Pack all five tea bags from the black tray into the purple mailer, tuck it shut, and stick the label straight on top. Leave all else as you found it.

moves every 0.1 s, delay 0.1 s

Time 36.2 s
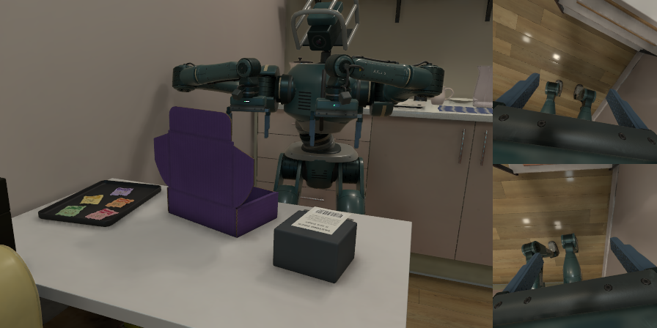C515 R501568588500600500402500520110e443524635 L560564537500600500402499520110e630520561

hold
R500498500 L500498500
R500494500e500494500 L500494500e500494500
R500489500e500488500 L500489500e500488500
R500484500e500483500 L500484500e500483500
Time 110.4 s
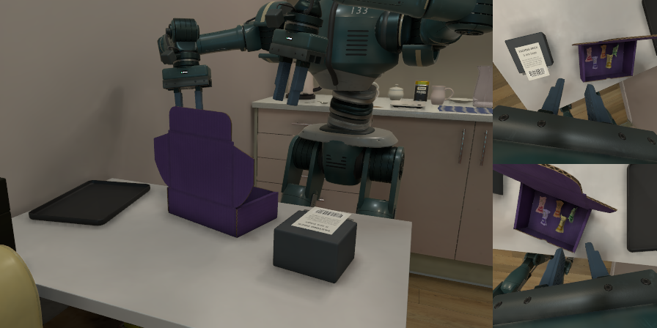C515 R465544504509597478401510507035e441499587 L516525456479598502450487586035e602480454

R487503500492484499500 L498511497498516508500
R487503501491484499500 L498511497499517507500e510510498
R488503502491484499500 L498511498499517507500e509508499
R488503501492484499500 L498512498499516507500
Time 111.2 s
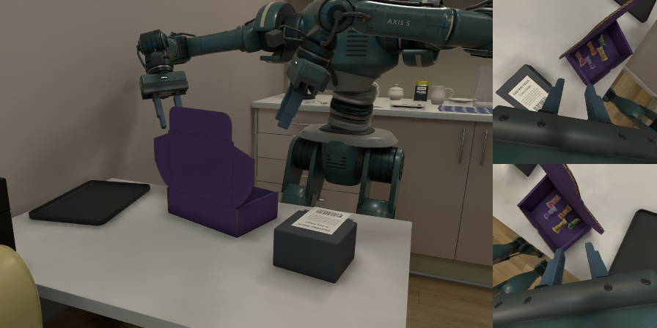C515 R454546505528589463410510457035e442500600 L515535453461591514500485599035e611491452

R489503502492483499500e500498502 L499512498499516508500
R489503502491484499500e500499500 L499512498499517508500
R488502502491484499500 L499511498499517507500
R488504499493485499500 L499511499498517507500
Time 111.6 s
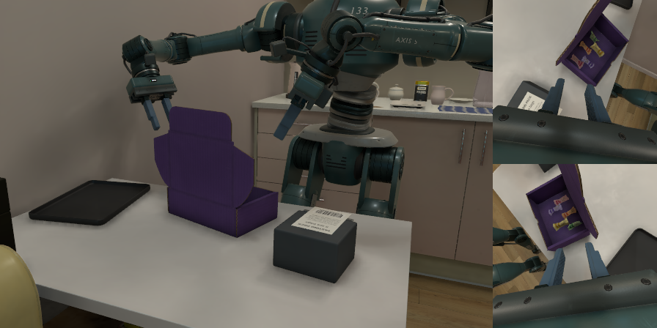C515 R450547506539583460424505435035e442500602 L514540452455586522526489596035e613497453

R487504494494487499500 L499512499498517508500
R488504486496491500500 L499511498499517508500
R488503481497495500500 L499511498499516507500
R490503482 L496510496499515506500
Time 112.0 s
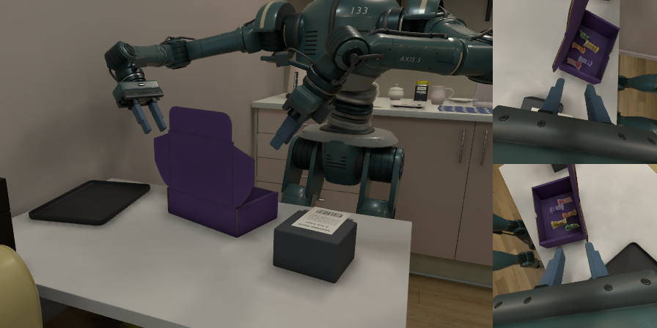C515 R444549502547579461436501423035e442503596 L514545452452582533550495586035e613502454

R492502486 L491508492499512505500
L485506487499508504500
R499500498 L481504484499504502500
L482502486
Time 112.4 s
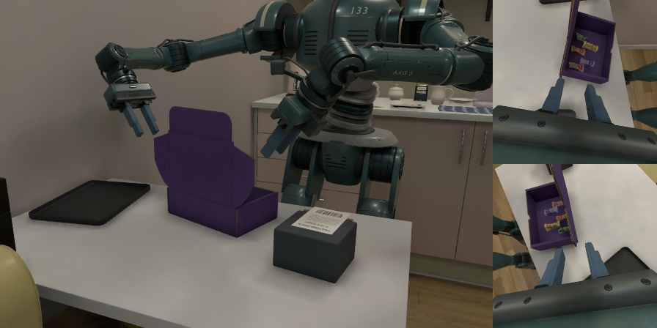C515 R441549497548579461437500423035e442505589 L509548447452579539563499578035e606506455

L487501490
R500500500 L494500494
hold
hold
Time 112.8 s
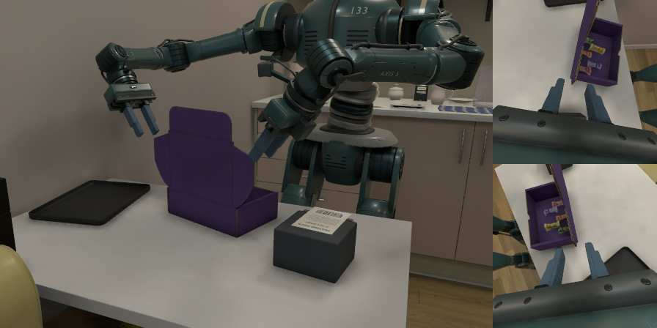C515 R441549497548579461436500423035e442505589 L505549444453579539563500577035e598505457

hold
R502503498 L498503502
R505506496 L496507504
R508511494 L492512506e494502502
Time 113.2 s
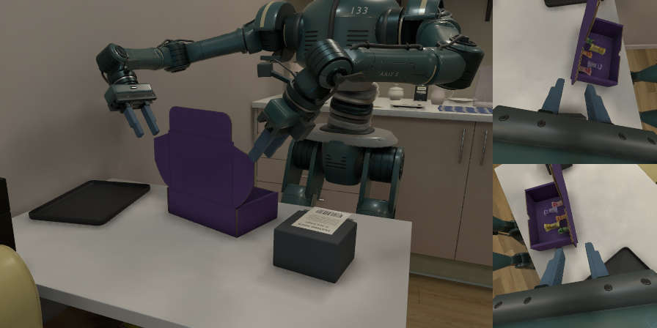C515 R442550497548579460436500423035e442505589 L504549444452579539563500578035e597505457

R510515492 L490515507
R511518491 L489517508
R511518492 L490518509
R509514494 L492513507
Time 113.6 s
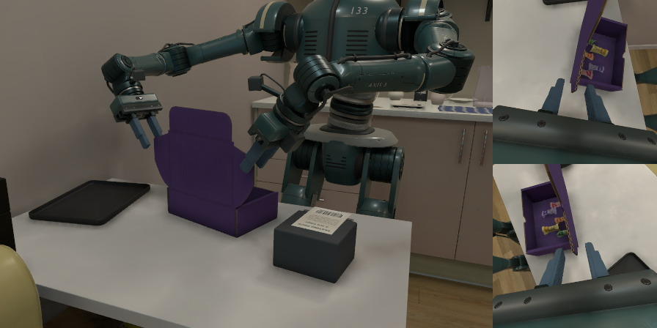C515 R447557493548579461436500423035e443508586 L500556448453579539563500578035e594507458

R505509496 L495509504
R502504498 L497504502
hold
R500500500
